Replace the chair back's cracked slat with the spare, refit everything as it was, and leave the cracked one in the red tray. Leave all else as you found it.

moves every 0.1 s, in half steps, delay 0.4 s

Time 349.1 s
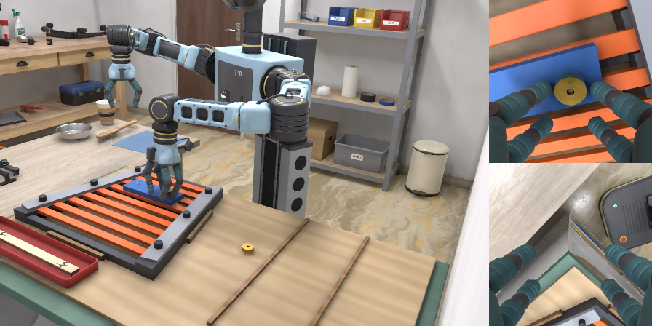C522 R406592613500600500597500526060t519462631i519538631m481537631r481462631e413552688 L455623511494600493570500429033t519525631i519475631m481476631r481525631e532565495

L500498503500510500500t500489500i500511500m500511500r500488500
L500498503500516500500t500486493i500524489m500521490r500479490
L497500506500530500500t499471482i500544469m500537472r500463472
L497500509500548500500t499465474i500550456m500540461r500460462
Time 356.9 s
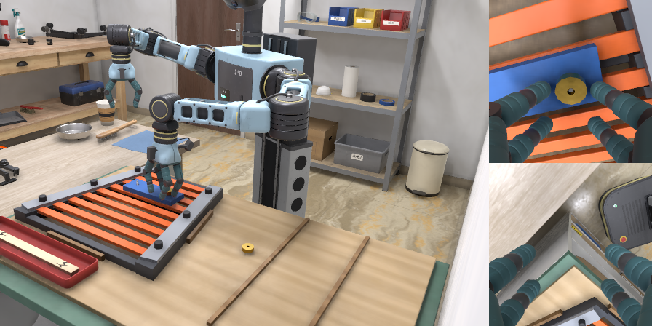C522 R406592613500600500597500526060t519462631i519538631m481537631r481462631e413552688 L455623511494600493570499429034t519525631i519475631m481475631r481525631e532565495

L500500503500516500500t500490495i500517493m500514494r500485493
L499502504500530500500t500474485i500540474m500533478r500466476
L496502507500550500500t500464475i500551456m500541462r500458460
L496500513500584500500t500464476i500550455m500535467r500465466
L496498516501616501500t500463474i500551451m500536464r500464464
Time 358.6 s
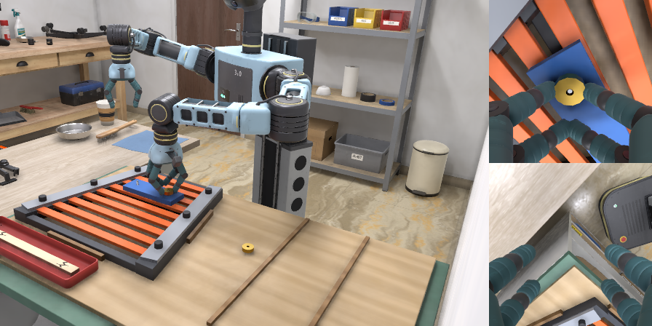C522 R406592613500600500597500526060t519462631i519538631m481537631r481462631e413552688 L456623518497600509408501461019t518517630i519482631m481495626r481504625e532566495

L516498483500652500500
L512498481500652500500
L506498479500652500500
L502498477500654500500e494492500
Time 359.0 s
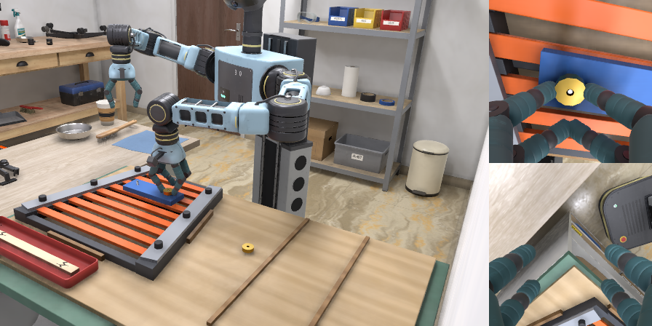C522 R406592613500600500597500526060t519462631i519538631m481537631r481462631e413552688 L460623518505600508411501545019t518517630i519482631m481495626r481504625e531566495

L499498477500654500500
L494498478500652500500
L490498482500652500500
L485498483500652500500
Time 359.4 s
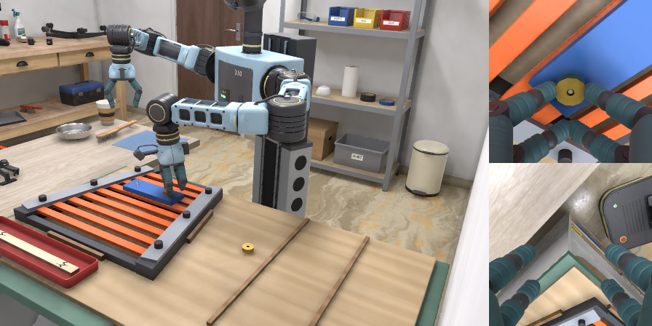C522 R406592613500600500597500526060t519462631i519538631m481537631r481462631e413552688 L462623515510599501487500599019t518518630i519482631m481495626r481504625e531566495

L484498488500652500500
L483498492500644500500
L487498496500604500500e504496498
L493498499500558500500e499494499
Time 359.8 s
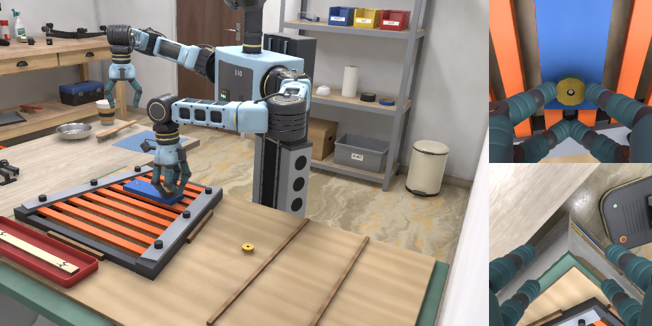C522 R406592613500600500597500526060t519462631i519538631m481537631r481462631e413552688 L461623512508599494559500581019t518518630i519482631m481495626r481504625e531565495

L497498500500524500500
hold
hold
hold
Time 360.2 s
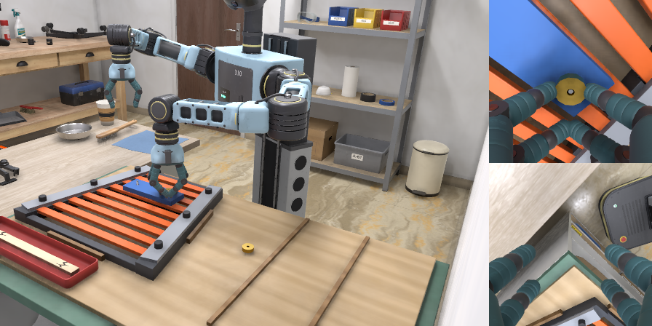C522 R406592613500600500597500526060t519462631i519538631m481537631r481462631e413552688 L459623510502600490599500515019t518518630i519482631m481495626r481504625e531565495

hold
L501498501500494500500t501479490i499533480m500522484r500478484
L503498500500486500500t499500500i500499500m500499500r500499500
L506496500500466500500t500502500i500498500m500498500r500502500
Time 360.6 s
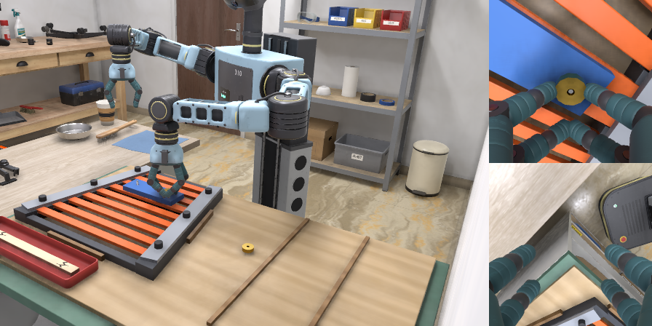C522 R406592613500600500597500526060t519462631i519538631m481537631r481462631e413551688 L458623510501600490600500504019t518518630i519482631m481495626r481504625e531564495

L509496503500444500500t500503500i500496500m500497500r500504500
L514494505500410500500t500505500i500495500m500491502r500511502
L517494511500380500500t501506500i500495500m500488503r500514503
L517496514500360500500t501505501i500497500m500487504r500514504
L516498515500352500500t500500501m500490503r500511503e496498499
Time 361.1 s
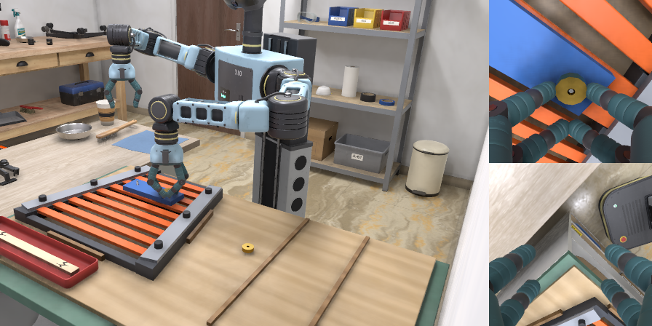C522 R406592613500600500597500526060t519462631i519538631m481537631r481462631e413551688 L458623510502599490599500515025t518521630i519480631m481492626r481506626e531565495

L513498518500350500500
L509498520500348500500t500498500m500496501r500504501
L505500521500348500500
L501500523500348500500
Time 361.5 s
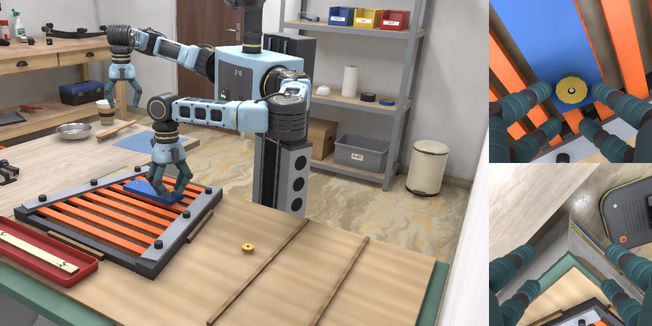C522 R406592613500600500597500526060t519462631i519538631m481537631r481462631e413551688 L460622511507600493576500565035t519527630i519475631m481482629r481518629e531565495

L495500520500348500500
L492498520500348500500e500502500
L488500516500348500500e500498500
L485498513500348500500e500496500
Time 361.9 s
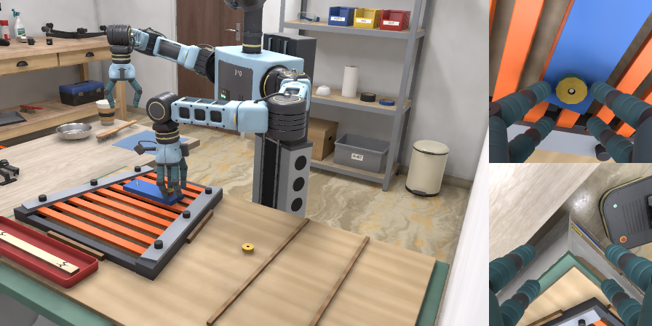C522 R406592613500600500597500526060t519462631i519538631m481537631r481462631e413552688 L462622514510600500500500600034t519525631i519475631m481476631r481524631e531565495

L483500509500348500500
L482498505500348500500
L480498501500348500500
L481498496500348500500
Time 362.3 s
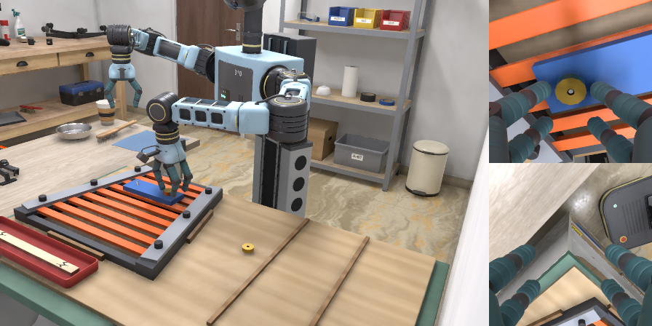C522 R406592613500600500597500526060t519462631i519538631m481537631r481462631e413552688 L460622517506600507424500565034t519525631i519475631m481476631r481524631e531566495

L483500492500348500500
L485500486500348500500e497494500
L490500485500348500500
L492498482499348501500
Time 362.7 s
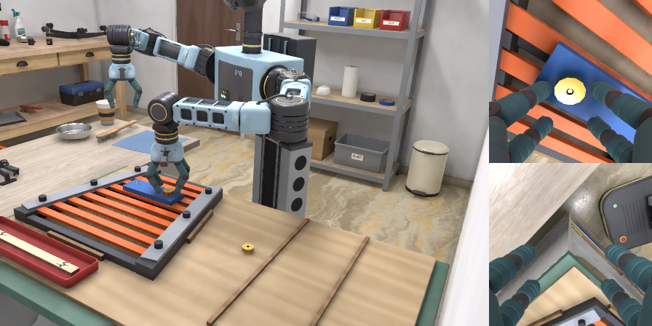C522 R406592613500600500597500526060t519462631i519538631m481537631r481462631e413552688 L457622518498600509403500474034t519525631i519475631m481476631r481524631e532566495

L497500480499348501500
L501500479499348501500
L506502481500348500500
L511502483500356500500e494498500
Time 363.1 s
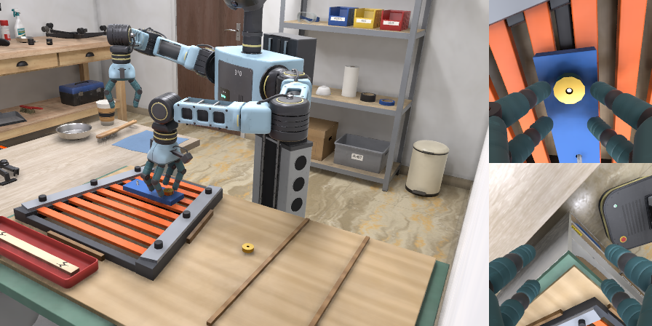C522 R406592613500600500597500526060t519462631i519538631m481537631r481462631e413552688 L454623516492600505448500415034t519525631i519475631m481476631r481524631e532565495

L508502488500396500500e494494500
L505500494499442501500e496496502
L503500497
L503500500
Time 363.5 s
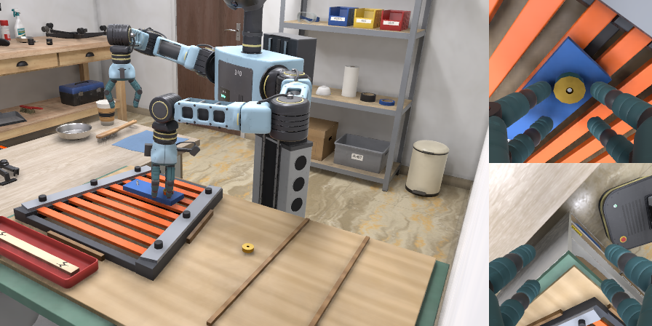C522 R406592613500600500597500526060t519462631i519538631m481537631r481462631e413552688 L454623513491600497531500405034t519525631i519475631m481476631r481524631e532566495

hold
hold
L501500501500502500500t500488500i500512500m500511500r500489500
L501500501500504500500
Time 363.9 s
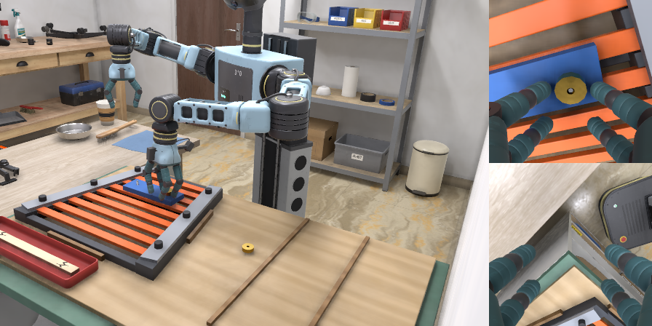C522 R406592613500600500597500526060t519462631i519538631m481537631r481462631e413551688 L455623511493600493569500428034t519525631i519475631m481476631r481524631e532565495

L500498503500510500500t500489500i500511500m500511500r500489500
L500500503500516500500t500485493i500524489m500521490r500480490
L499500504500530500500t500471482i500543469m500537473r500463473
L497500509500550500500t500467478i500548461m500538467r500462468
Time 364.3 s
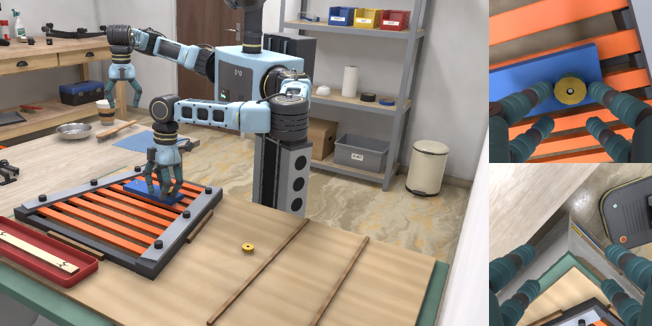C522 R406592613500600500597500526060t519462631i519538631m481537631r481462631e413551688 L455623511493600493570500428025t519520631i519479631m481480631r481520631e532565495

L498498514500584500500t500466477i500549458m500533470r500467470
L499498518500616500500t500463475i500550453m500535465r500465465
L504498523500640500500t500463474i500551451m500536463r500464463
L506498525500650500500i500551450
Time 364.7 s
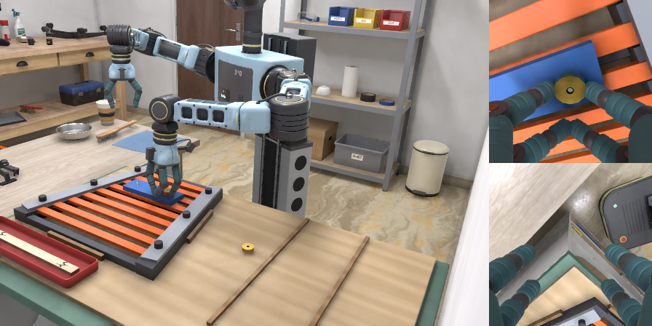C522 R406592613500600500597500526060t519462631i519538631m481537631r481462631e413551688 L454623511493600494561500421020t519518630i519481631m481495626r481505626e532565495

L512498522500654500500e497498500
L516498521499654499500e497496500
L520498516499654499500e497496500
L522498512500654500500
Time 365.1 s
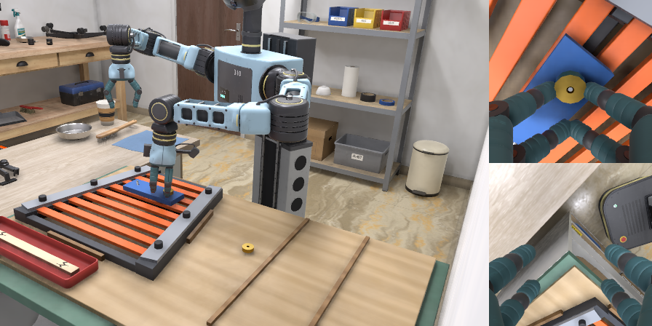C522 R406592613500600500597500526060t519462631i519538631m481537631r481462631e413551688 L453623514490600500502500400019t519517630i519482631m481496626r481505625e532566495

L524498506500656500500
L526498502500656500500
L527498495500656500500
L525498491500654500500
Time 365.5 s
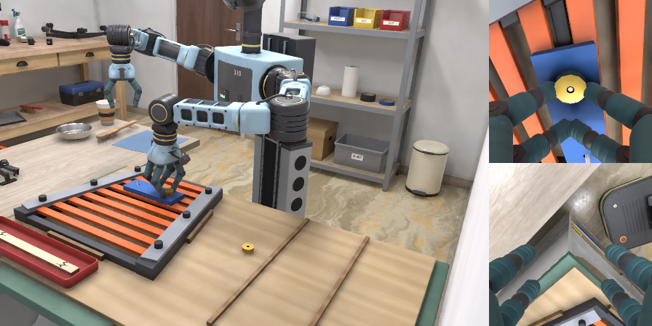C522 R406592613500600500597500526060t519462631i519538631m481537631r481462631e413552688 L454623518494600507425500434019t519517630i519482631m481496626r481505625e532566495

L522498485500654500500e494494500
L519498482499654501500
L515498478500656503500
L509498476501656501500
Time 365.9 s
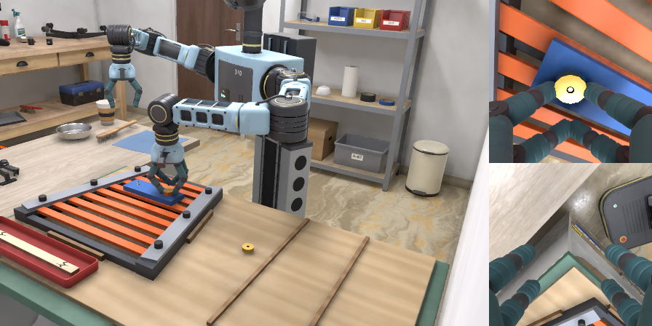C522 R406592613500600500597500526060t519462631i519538631m481537631r481462631e413551688 L459623519502599510401501515019t518517630i519482631m481496626r481505625e532566495

L505498474501656501500
L499498475500654500500
L494498478500654500500e494492500
L489498479500646500500
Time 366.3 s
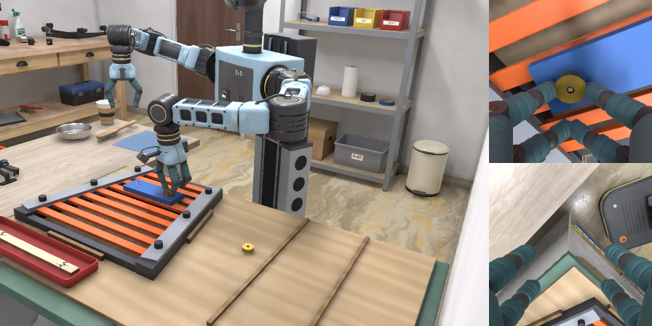C522 R406592613500600500597500526060t519462631i519538631m481537631r481462631e413552688 L462624517509599505448500585019t518518630i519482631m481496626r481505625e531566495

L490498488501606501500
L491498495501560501500
L494498500500526500500
hold
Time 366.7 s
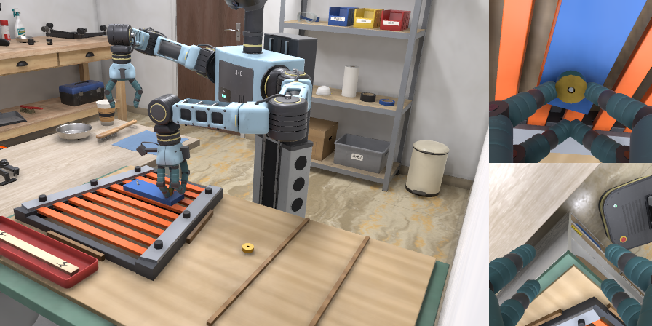C522 R406592613500600500597500526060t519462631i519538631m481537631r481462631e413552688 L463624512509599496541500591019t519518630i519483630m481496626r481505625e531565495

hold
hold
Lt500478490i500532481m500522484r500478484
Lt499500500i500499500m500499500r500499500
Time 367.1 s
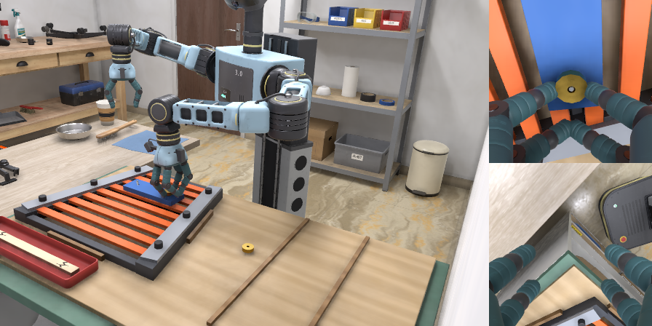C522 R406592613500600500597500526060t519462631i519538631m481537631r481462631e413552688 L462624511508599493563500578019t519518630i519483630m481496626r481505625e531565495

Lt500502500i500498500m500498500r500502500
Lt500504500i500496500m500496500r500504500
L500496503t500506500i500494500m500489502r500511502
L501492501t500507500i500493500m500486503r500514503
L501476501t500505501i500495500m500486504r500514504
L507460498500494500500t500500501i500498500m500490503r500511503
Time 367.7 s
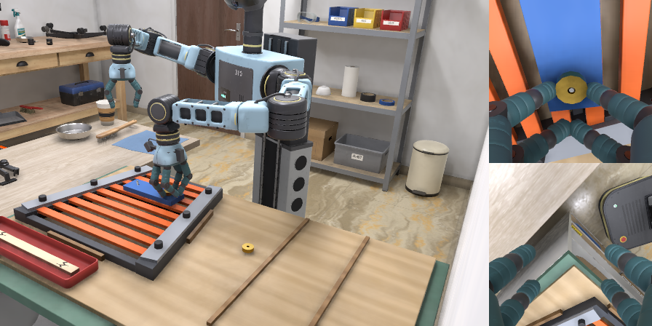C522 R406592613500600500597500526060t519462631i519538631m481537631r481462631e413552688 L461623511508599493563500577024t518521630i519480631m481493626r481506626e531565495

L526456481499462504500m500493502r500507502
L551464460496424507500
L577478438496390510500
L595492425496370510500
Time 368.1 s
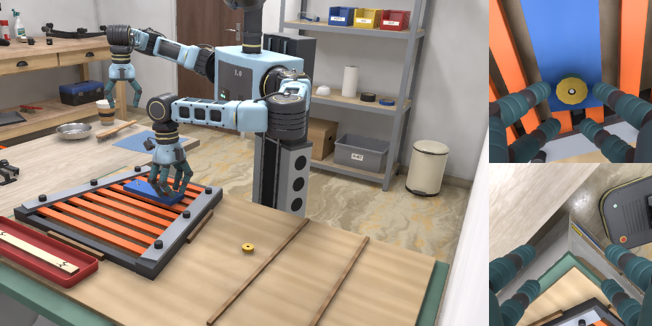C522 R406592613500600500597500526060t519462631i519538631m481537631r481462631e413552688 L461621511508599493564500577038t519528631i519474631m481480629r481520629e531564495

L605500418496360510500r500501500
L606504416495356509500
L605504415496354507500
L606506416496352507500
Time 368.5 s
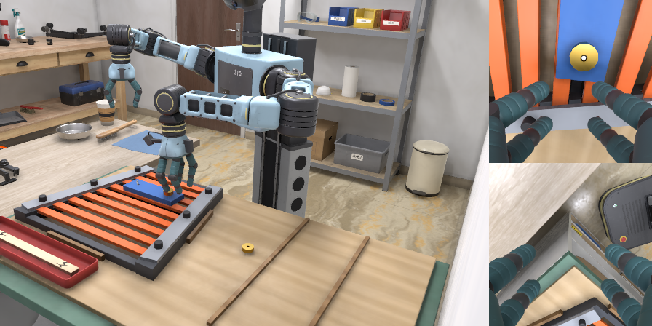C522 R406592613500600500597500526060t519462631i519538631m481537631r481462631e413552688 L467616506506600494534503594036t519526631i519474631m481475631r481525631e539563494

L606506416497352506500
L606508416497352506500
L599524421499354504500
L588544429499358504500
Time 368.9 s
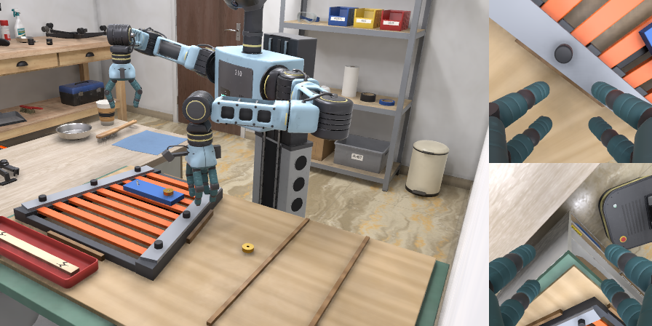C522 R406592613500600500597500526060t519462631i519538631m481537631r481462631e413552688 L484617492504600497455504589036t519526631i519474631m481475631r481525631e559564496

L564556450500380503500
L537556472500408503500
L518538490499444501500
L507520498
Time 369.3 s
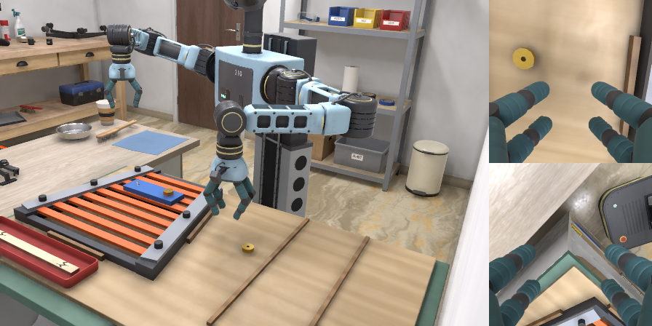C522 R406592613500600500597500526060t519462631i519538631m481537631r481462631e413552688 L501619478502600499403502526036t519526631i519474631m481475631r481526631e573565502

hold
hold
hold
L500498503500500500500
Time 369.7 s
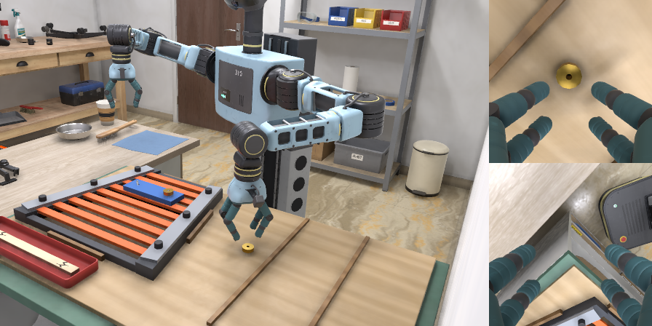C522 R406592613500600500597500526060t519462631i519538631m481537631r481462631e413552688 L509627471500600500405500468036t519526631i519474631m481475631r481526631e578565504

hold
L499500501500494500500
L497502500500482500500
L496504499500472500500
L496506499500466500500
L496508499500470500500
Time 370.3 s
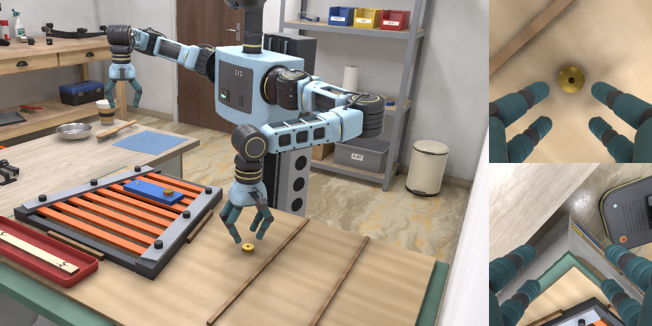C522 R406592613500600500597500526060t519462631i519538631m481537631r481462631e413552688 L509628471500600500407500464036t519526631i519474631m481475631r481526631e578565504

L497512500500480500500
L499516501
L500522503
L503522503
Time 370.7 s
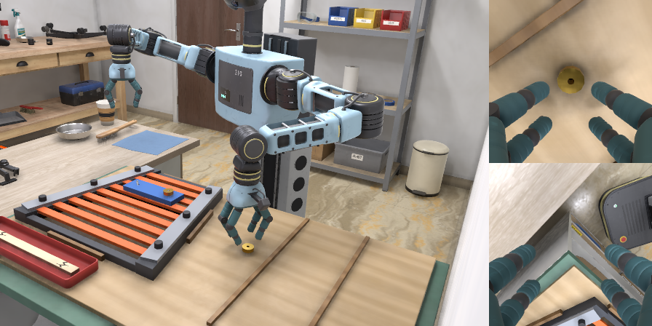C522 R406592613500600500597500526060t519462631i519538631m481537631r481462631e413552688 L509629471500600500412500453036t519526631i519474631m481475631r481526631e577565504

L503518503
L501512501
hold
hold
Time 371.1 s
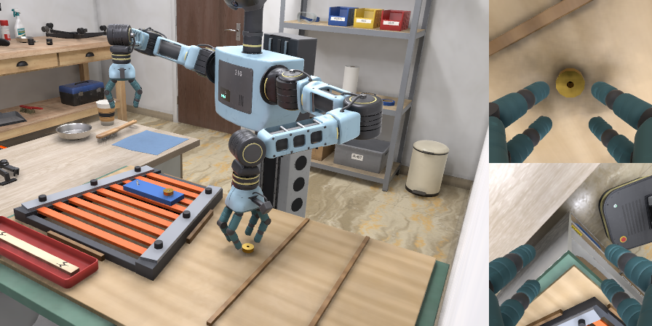C522 R406592613500600500597500526060t519462631i519538631m481537631r481462631e413552688 L508632471501600500416501445036t519526631i519474631m481475631r481526631e577565503

hold
hold
hold
hold
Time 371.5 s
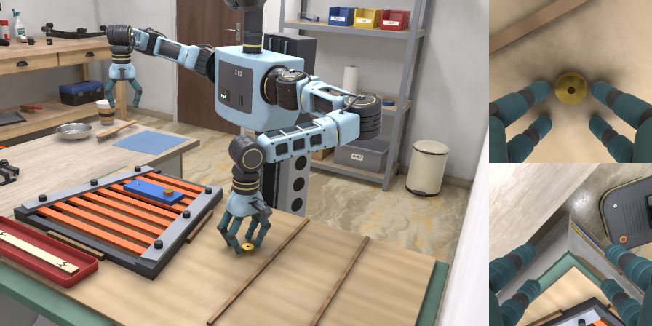C522 R406592613500600500597500526060t519462631i519538631m481537631r481462631e413552688 L508634471501600500416501445036t519526631i519474631m481475631r481526631e576566503

L500500503
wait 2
L501500501t500495500i500504500m500505500r500496500
L501500501
Lt500495500i500504500
Lt500495500i500504500m500505500r500496500
L501498501t500495500i500504501r500496501
L501496501i500504500
L501484501t500498499i500501500m500501500r500499500
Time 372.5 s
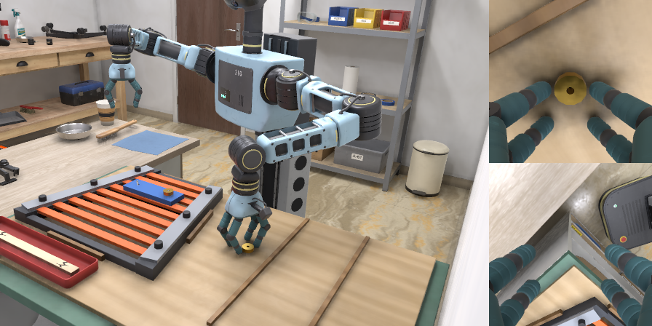C522 R406592613500600500597500526060t519462631i519538631m481537631r481462631e413552688 L508635471500600500416500445030t519523631i519477631m481478631r481523631e576566503

L500468503500498500500t500493497i500511496m500510497r500491497
L496440504500484500500t500487494i500520491m500518492r500482492
L486418512500466500500t500484493i500526488m500523489r500478489
L458410530500450500500r500483492
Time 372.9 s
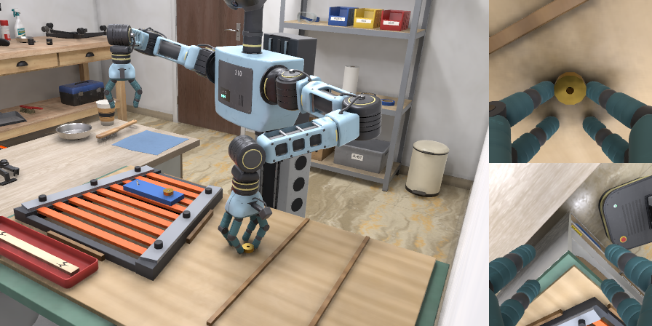C522 R406592613500600500597500526060t519462631i519538631m481537631r481462631e413552688 L508635471500600500416500445025t519520632i519479631m481482631r481519631e576566503

L428416550500438500500t500483494i500526489m500511495
L399444567500432500500t500484494
L381470580500428500500
L373488586500426500500e394504461
